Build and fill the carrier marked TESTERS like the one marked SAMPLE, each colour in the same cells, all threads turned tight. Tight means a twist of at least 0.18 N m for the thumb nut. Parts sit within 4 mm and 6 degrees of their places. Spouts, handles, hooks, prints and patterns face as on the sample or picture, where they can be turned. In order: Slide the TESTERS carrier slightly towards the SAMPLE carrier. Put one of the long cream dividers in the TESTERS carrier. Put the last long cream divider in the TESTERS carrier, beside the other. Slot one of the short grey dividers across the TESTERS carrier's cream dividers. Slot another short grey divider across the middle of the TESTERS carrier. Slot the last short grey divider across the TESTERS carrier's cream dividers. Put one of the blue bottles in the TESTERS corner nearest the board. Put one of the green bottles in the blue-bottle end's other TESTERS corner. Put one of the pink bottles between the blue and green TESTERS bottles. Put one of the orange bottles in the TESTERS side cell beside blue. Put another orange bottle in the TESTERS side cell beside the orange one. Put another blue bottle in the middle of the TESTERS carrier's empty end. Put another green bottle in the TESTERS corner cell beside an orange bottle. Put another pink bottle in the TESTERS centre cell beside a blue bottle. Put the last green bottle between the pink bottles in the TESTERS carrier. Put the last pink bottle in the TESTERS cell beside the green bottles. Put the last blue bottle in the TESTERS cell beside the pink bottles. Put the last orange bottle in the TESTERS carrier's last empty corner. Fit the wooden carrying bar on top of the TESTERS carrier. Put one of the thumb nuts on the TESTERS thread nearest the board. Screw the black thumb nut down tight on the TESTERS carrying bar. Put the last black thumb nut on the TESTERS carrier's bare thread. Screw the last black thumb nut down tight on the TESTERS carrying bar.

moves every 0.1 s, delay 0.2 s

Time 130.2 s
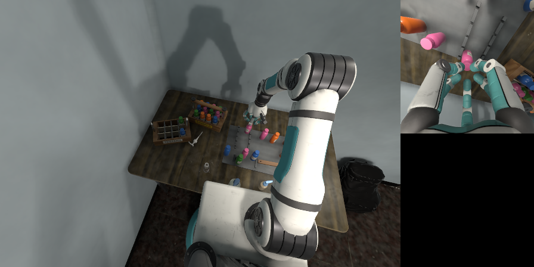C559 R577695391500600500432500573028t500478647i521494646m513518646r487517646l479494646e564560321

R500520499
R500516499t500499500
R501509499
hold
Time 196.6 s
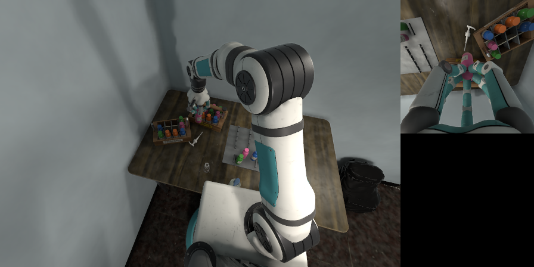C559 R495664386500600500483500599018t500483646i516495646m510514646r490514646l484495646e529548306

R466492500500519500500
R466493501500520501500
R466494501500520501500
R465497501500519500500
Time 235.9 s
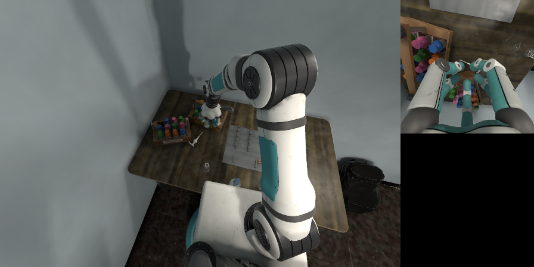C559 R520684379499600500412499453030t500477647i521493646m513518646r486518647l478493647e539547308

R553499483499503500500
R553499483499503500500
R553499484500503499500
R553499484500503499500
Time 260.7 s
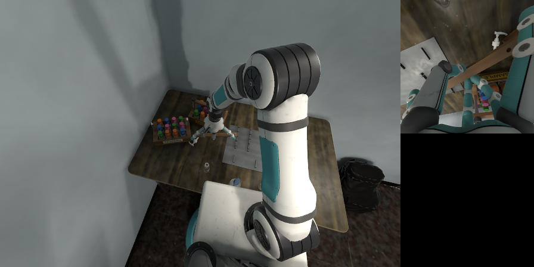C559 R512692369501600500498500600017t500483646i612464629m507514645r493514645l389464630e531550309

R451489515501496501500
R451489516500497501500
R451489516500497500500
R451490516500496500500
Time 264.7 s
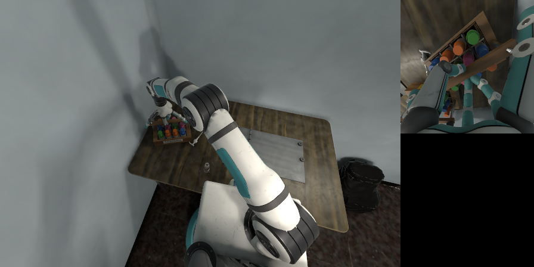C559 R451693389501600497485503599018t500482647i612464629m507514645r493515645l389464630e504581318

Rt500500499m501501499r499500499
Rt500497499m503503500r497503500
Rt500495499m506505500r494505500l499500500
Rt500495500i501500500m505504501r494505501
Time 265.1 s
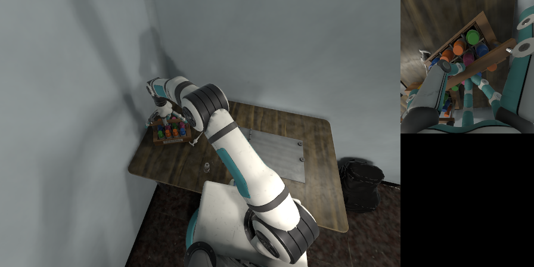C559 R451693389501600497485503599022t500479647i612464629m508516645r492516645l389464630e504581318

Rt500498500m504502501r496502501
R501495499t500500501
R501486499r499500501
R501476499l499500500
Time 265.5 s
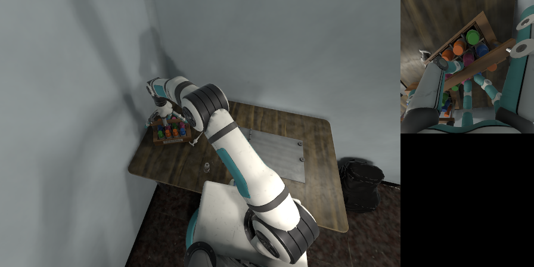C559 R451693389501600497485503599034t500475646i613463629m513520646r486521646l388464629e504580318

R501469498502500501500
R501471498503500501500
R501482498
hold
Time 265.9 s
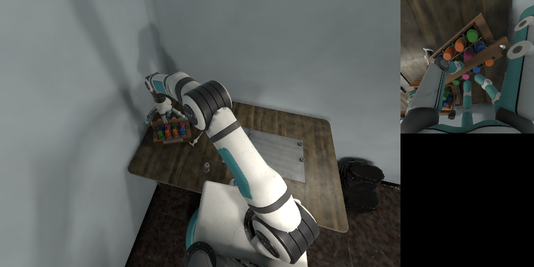C559 R451683389500600499485501599034t500475647i613464629m514520646r485521646l387464629e506573315

hold
hold
Rt500498500i499500500m502502501r499501501l501500501
Rt500485504i494502505m509512505r491511505l506502505
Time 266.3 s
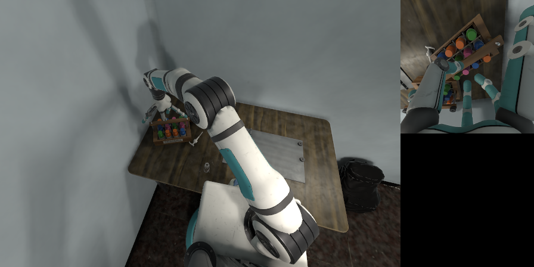C559 R451680389500600500485500599034t500475647i613464629m514520646r485521646l387464629e506573315

Rt500465506i485505511m523530506r478530506l515505512
Rt500451503i478507514m531542502r468544501l523507515
Rt500452497i479507513m530541496r470541496l522507513
Rt500469494
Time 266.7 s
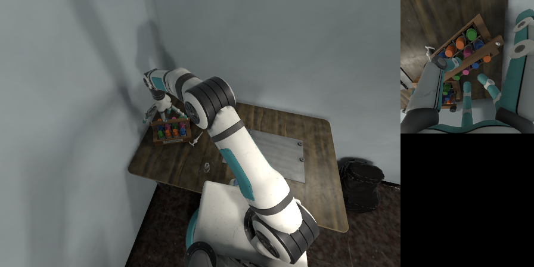C559 R451680389500600500485500599079t500452652i604466637m528538652r472538653l396467636e506572315

Rt500482494m510514495r491513495l507502503
Rt500492497i497501501
hold
Rt500499500
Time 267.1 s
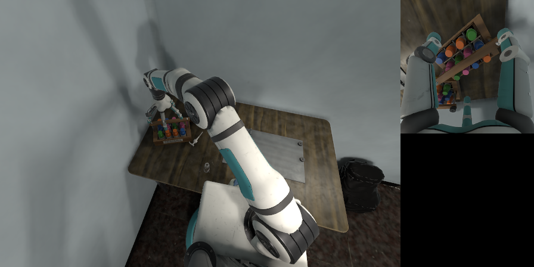C559 R451680389500600500485500599158t500411647i587472647m552571647r448572647l414472647e506572315

R503495499t500509500i497501500m499498500r501498500l503501500
R509484497501499500500t500513500i494502500m496495500r503495500l506502500
R520478494501498500500t500512500i491503500m495493500r505492500l509503500
R537485490500495501500t500509500i491503500m494492500r506492500l509503500
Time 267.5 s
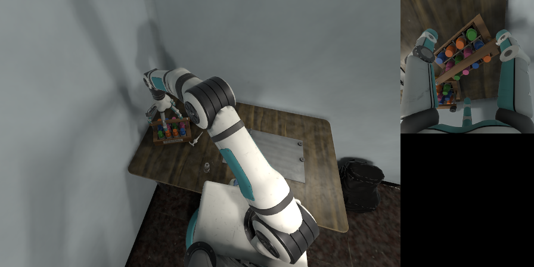C559 R452680389500600500485500599158t500411647i585473647m553572647r448572647l415473647e506572315

R550497488500492500500t500506500i490503500m494492500r506491500l510503500
R555504487500489500500t500505500i490503500m494492500r506491500l510503500
R554507486500487500500t500504500i490503500m494492500r507491500l510503500
R554509486500486500500t500505500i490503500m494492500r507491500l510503500
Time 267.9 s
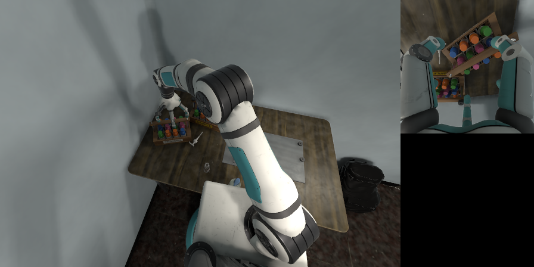C559 R466675386500600501478499598137t500425647i574476647m546563647r454562647l427476647e514561311

R554509486500486499500t500506500i490503500m494492500r507491500l510503500
R554509487500485499500t500507500i489503500m494491500r507491500l510503500
R554509487500485499500t500507500i489503500m494491500r507491500l511504500
R554509487500485500500t500508500i489504500m493491500r507491500l511504500
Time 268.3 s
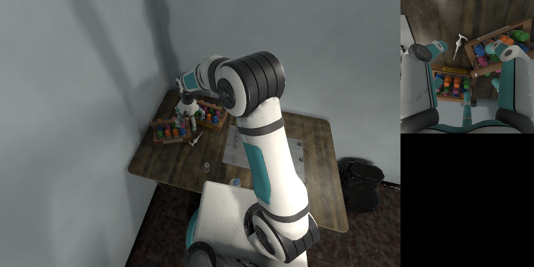C559 R488678381499600501459499591116t500431647i562480647m539553647r462552647l438480647e524552308

R554509486500485500500t500508500i489504500m493491500r507490500l511504500
R554509486500485499500t500508500i489504500m493491500r507490500l511503500
R554509487500485499500t500509500i489504500m493491500r507490500l511503500
R553509487500486499500t500510500i489504500m493490500r507490500l511504500
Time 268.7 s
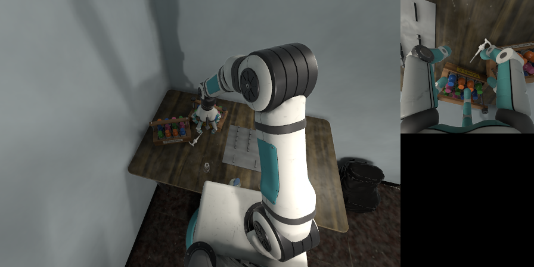C559 R514683375499600501437499578090t500442647i547485647m530541647r471540647l452485647e537546306

R553509486500486499500t500511500i488504500m493490500r507490500l512504500
R554509486500485500500t500511500i488504500m493490500r507490500l512504500
R554509487500485500500t500511500i488504500m493490500r505493500l512504500
R554509487500485499500t500511499i494502499m496495499r504495499l506502499
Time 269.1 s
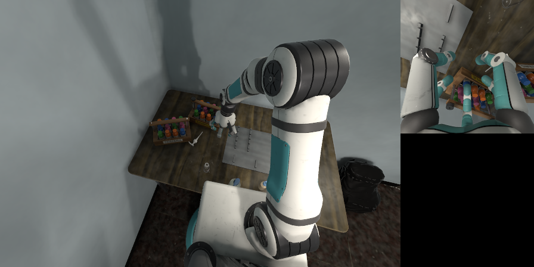C559 R537688369500600501422499562063t500454647i534489647m522530647r480528647l465489647e546545306

R554509486500485499500t500511499i495501499m496495499r503496499l505502499
R554510486500485499500t500511500
R554510487500485499500t500503499i493502498m496494498r504495498l507502498
R553509487500485499500t500499500i500500501m500499500r500500501l501500500
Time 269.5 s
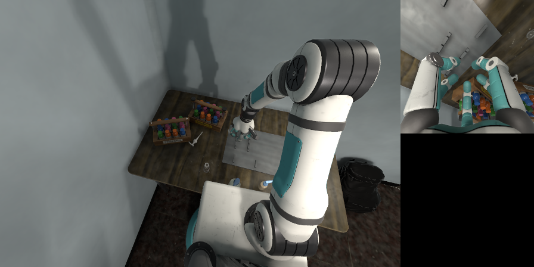C559 R560692364499600500410499544042t500468646i526492646m516523647r484522646l474492647e557545307

R553509486500485500500t500501500i500500501m500500501
R554509486500485500500t500503501m501501501r499501501
R554509486500485499500i501500500
R554509487500485499500t500503499i494502497m496495497r504495497l506502498
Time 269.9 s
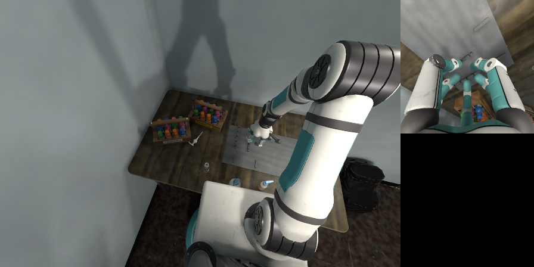C559 R582697358499600500403499523038t500470646i524492647m515521647r485520647l477492646e569547307

R554509487500485499500t500502500i501500500m499500500r500500499l500500501
R553510487500485499500i501500500m500501500r499501500
R553509487501485499500i503499501l497499501
R553509487500485499500
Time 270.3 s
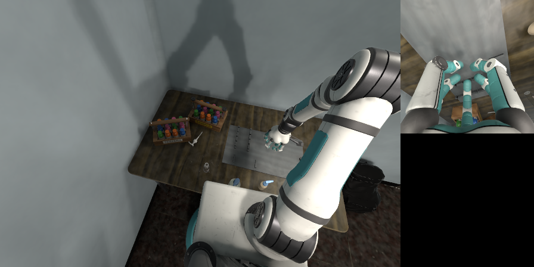C559 R602700353499600500400499503032t500474646i521493646m513518645r487518645l479493646e579550307

R553509486500485499500
R553510487500486499500
R553510487500487500500
R551511487500490500500
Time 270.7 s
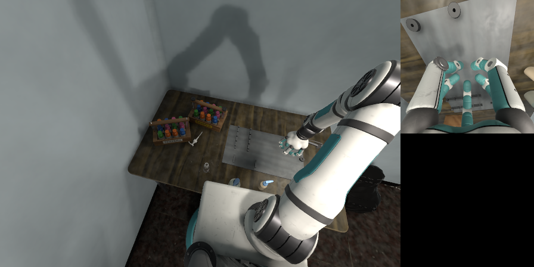C559 R628705347500600500402500479035t500474647i524492646m515521646r485520646l476492647e595558304

R545514488500493499500
R532519492500496499500
R518518495
R507510498
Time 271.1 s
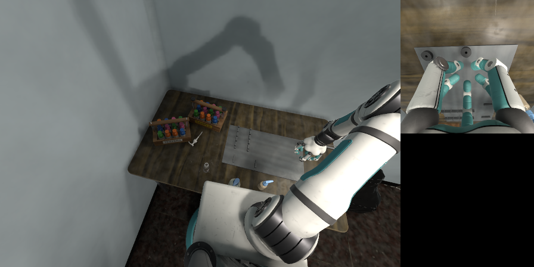C559 R648711343499600500406499466035t500474647i524492646m515521646r485520646l476492647e606567303

R501502499
hold
hold
hold
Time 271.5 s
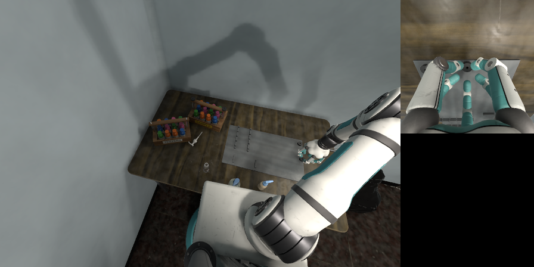C559 R652716342499600500406499465035t500474647i524492646m515521646r485520646l476492647e608569303

hold
R498499500
hold
R499499500
hold
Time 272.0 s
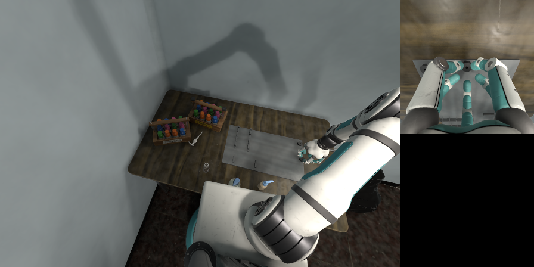C559 R651716342500600500406500465035t500474647i524492646m515521646r485520646l476492647e608569303

hold
R499508500
R499517500
R499521500
R499517499
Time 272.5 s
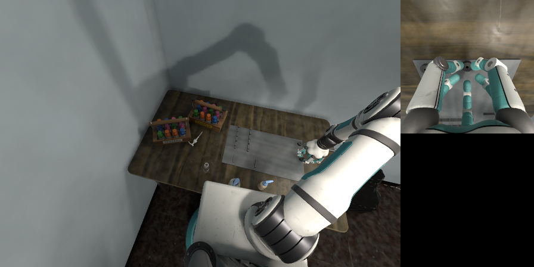C559 R651718342500600500406500465035t500474647i524492646m515521646r485520646l476492647e609572305

R499510499
hold
hold
hold
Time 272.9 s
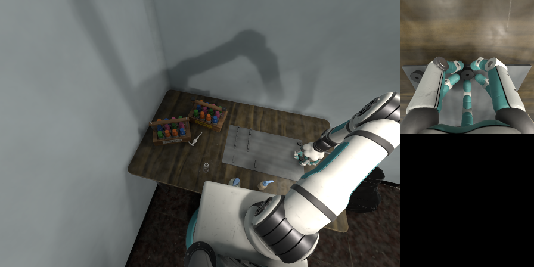C559 R651724342500600500406500465035t500474647i524492646m515521646r485520646l476492647e610576306

Rt500504500i497501500m499497500r502498500l503501500
Rt500505500i496501500m498496500r502497500l505502500
Rt500505500i495502500r503497500
Rt500505500i495502500m497496500r503496500l505502500
Rt500505500i495502500m497496500l505501500
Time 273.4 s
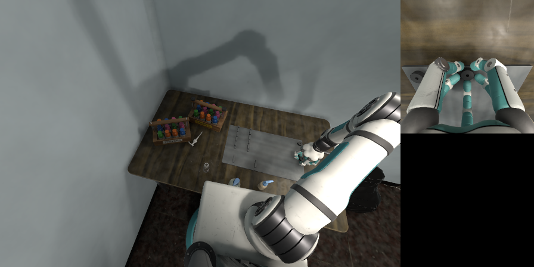C559 R651724342500600500406500465031t500477647i522493647m514519646r486519646l478493647e610576306

Rt500505500i495502500m497496500r503496500l505501500
Rt500500499i500500499m500500499r499500500l503501500
Rt500506497i493502496m495494496r504493496l507502496
Rt500511494i486504492m491488492r509488492l514504492
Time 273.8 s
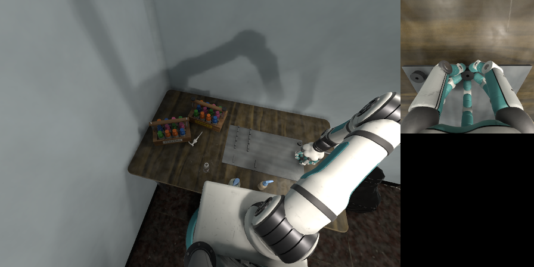C559 R651724342500600500406500465024t500481648i518494648m512516648r488517647l482494648e610576306

Rt500513494i484505491m490486491r510486491l516505490
R500492499t500510495i487504493m492488493r508489493l512504493
R499480499t500509495
R491469502501498500500
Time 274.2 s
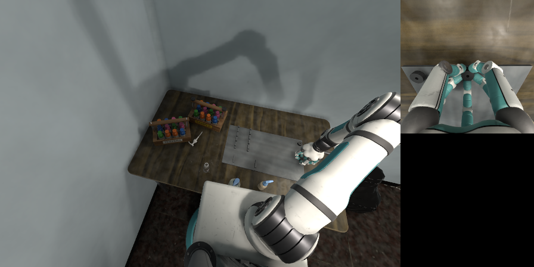C559 R651724342500600500406500465022t500482647i517494646m511516646r489516646l484495647e610575305

R477463506500497500500
R463468510500494500500
R453478513500491500500
R447486515500488500500t500510495i487505493r508488493l513504492
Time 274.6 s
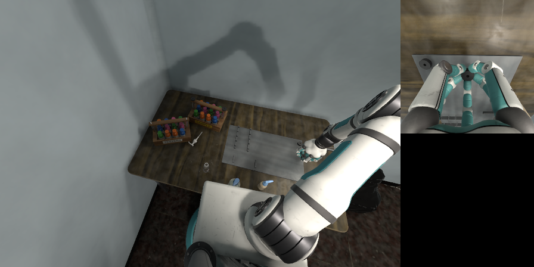C559 R645711344500600500407500462022t500482647i517494646m511516646r489516646l484495647e601563304

R446489515500486500500
R447489515500486500500i486505492m492487492r508487492l514504492
R447489515500486500500t500511495i485506492m491486492r509487492l514505492
R446490515500486501500t500512493i484506490m490485490r510485490l516505490
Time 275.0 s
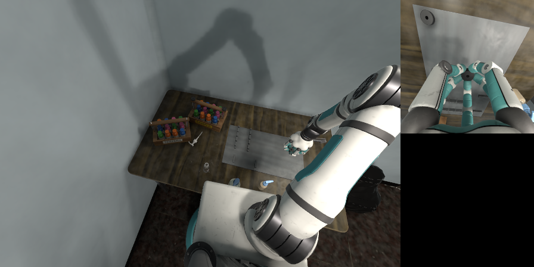C559 R623705351501600500416501446022t500482646i517494646m511516646r489516646l484495646e589556307

R447490515500486501500
R447490515500486501500t500513493i483507490m490484490l517505490
R447490515500485501500
R447490515500485500500
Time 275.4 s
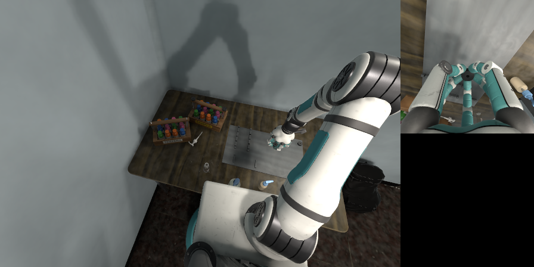C559 R603702357501600500427501431022t500483646i517494646m511516646r489516646l484495646e579552309

R447490514500486500500
R447490514500486501500
R448489515500486501500
R448490515501486501500
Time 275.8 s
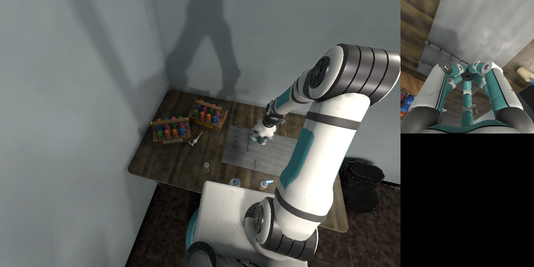C559 R577697364501600500446500416022t500483646i517495646m511516646r489516646l484495646e563549310

R448490515501486501500
R447489515500486501500
R447489515500486501500
R448490515500486501500
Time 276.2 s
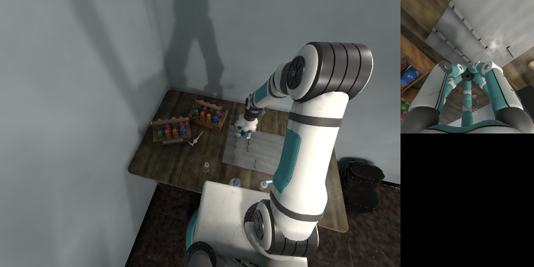C559 R555693371501600500465501406022t500483646i517495646m511516646r489516646l484495646e551548311

R448490514500486501500
R448490515500485500500
R448490515500485500500
R448489515500486501500
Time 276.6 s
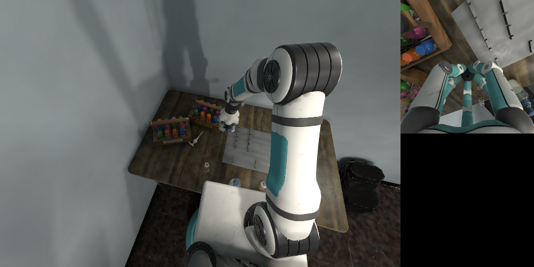C559 R532689378501600500485500401022t500483646i517495646m511516646r489516646l484495646e541550312

R448489514500486501500
R448489514500486501500
R448490514500486501500
R448490515501488501500
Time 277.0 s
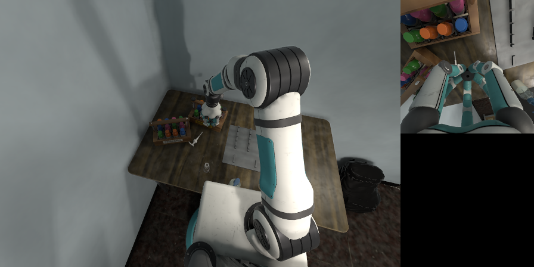C559 R509685385501600500507500400022t500483646i517495646m511516646r489516646l484495646e531554313

R449492514501491500500
R458498511500494500500
R471509508500496501500
R484512505
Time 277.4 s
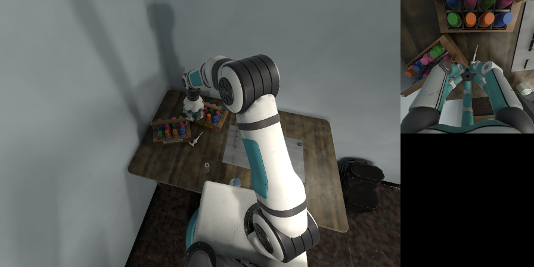C559 R487682391501600500523500403022t500483646i517495646m511516646r489516646l484495646e521561316

R494506501
hold
hold
hold
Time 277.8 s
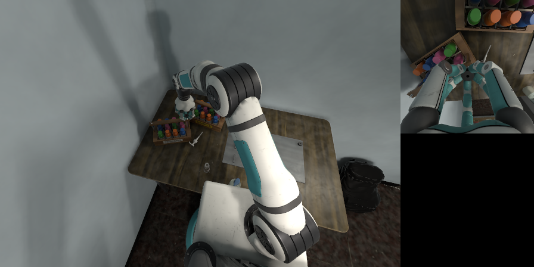C559 R481685393500600500525500403022t500483646i517495646m511516646r489516646l484495646e519565318

hold
R502499499
hold
hold
hold
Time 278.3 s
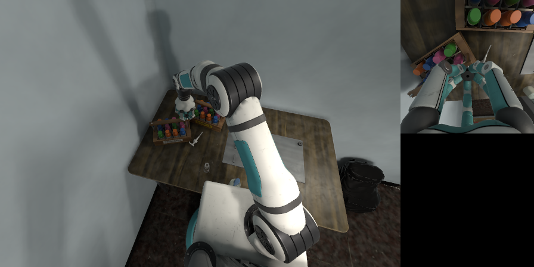C559 R481685393500600500525500403022t500483646i517495646m511516646r489516646l484495646e519565318

R501502500i484508490m491483489r511484489l516506490
R501506500
R501508500
R501507500500504500500
R501504499500522500500
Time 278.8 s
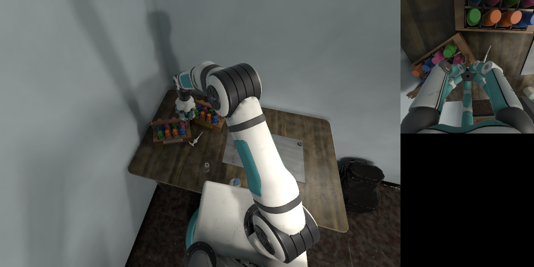C559 R481687394500600500525500403021t500483646i517495646m512515646r489516646l484495646e519566318

R502500499500542500500
R502499499501552500500
R502499499501554500500r509484489l517504490
R502499499500554500500m489485489
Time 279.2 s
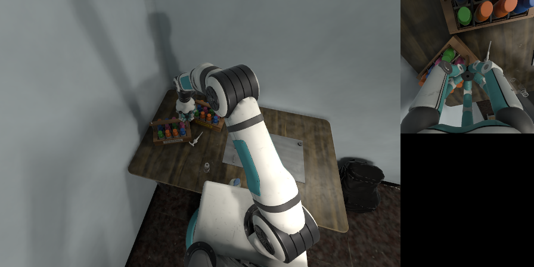C559 R481689394500600500484500401021t500483646i517494646m512515646r490516646l483496646e519567319

R502499499500554500500
R502499498500554500500
R502499498500554500500
R502499498500554500500
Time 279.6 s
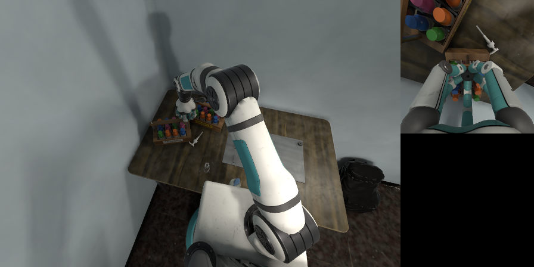C559 R481689394500600500418500442021t500483646i517494646m512515646r489516646l483496646e519567319

R502499498500554500500i485510490m489485490r509484490l517503490
R502499498500554500500
R502499498500554500500
R502499498500554500500
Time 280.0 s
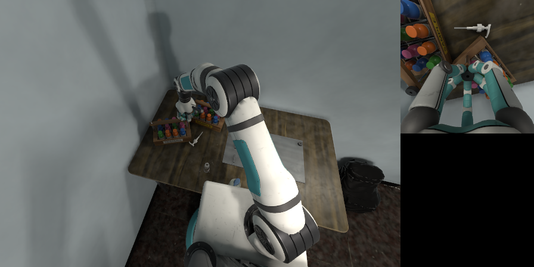C559 R482689394500600500402500518022t500483646i517495646m512515646r489516646l484496646e519567319

R501499498500554500500
R501499498500554500500
R501499498500554500500
R501499498501554500500
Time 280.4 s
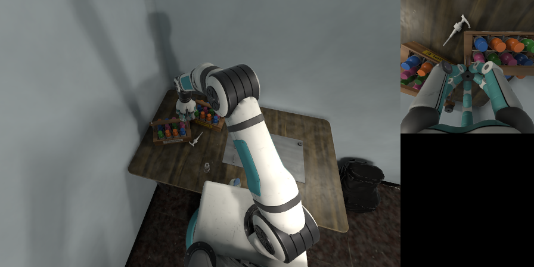C559 R482689393500600500436500577022t500483646i517495646m511516646r489516646l484495646e519567319

R501499498501554500500
R501499499500554500500
R501499499500554500500
R501499499500554500500
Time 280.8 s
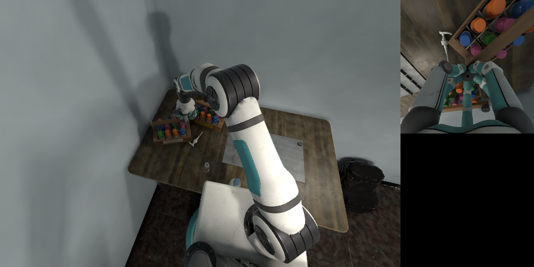C559 R481689393500600501520499598022t500483646i517495646m511516646r489516646l484495646e519567319

R501499499500554500500
R501499499500554500500
R501499499500554500500
R501499499500554500500
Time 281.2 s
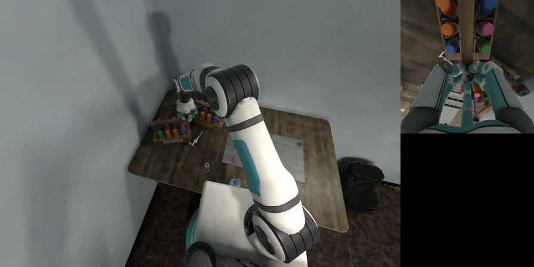C559 R481689393500600500584500554022t500483646i517495646m511516646r489516646l484495646e519567319

R501499499501555500500
R502499499501555500500
R502499499500554500500
R502499499500553500500
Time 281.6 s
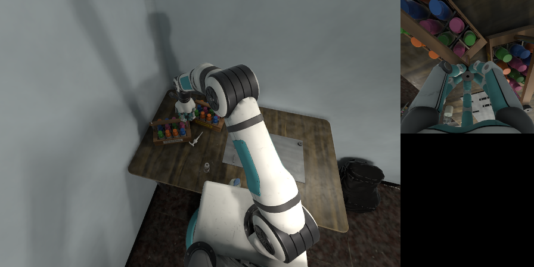C559 R481689393500600500599500487022t500483646i517495646m511516646r489516646l484495646e519567319

R502499499500540500500
R501499499500519500500i484508490m490484489r511485490l516505490
hold
hold
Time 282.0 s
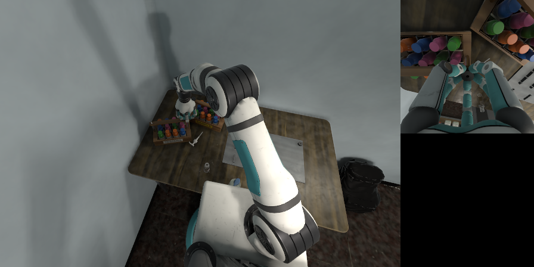C559 R481689394500600500564500423022t500483646i517495646m511516646r488516646l484495646e519567319

Rt500509496i489506494m493488494r508489494l512504494
Rt500503498i497502498m498496498r502497498l504501498
Rt500499500i501500500m500501500r499500500l499500500
hold
Rt500499500i501500500m500501500r500501500
Rm501500500r500501500l500500499
Rt500497500i503499500m502502500r498503500l497499500
